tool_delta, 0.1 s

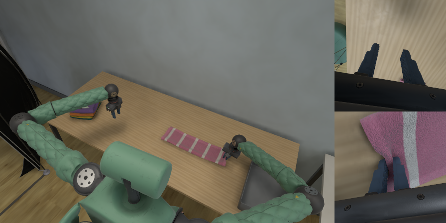R 419 1316 899, -20 97 11, -86 -23 46, 11. L -336 1091 1086, 0 100 0, 48 0 87, 38. Base. Camera 1332, 1 70 72, 100 -1 0

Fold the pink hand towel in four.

R500502503499500500495 L500500500 B500500500
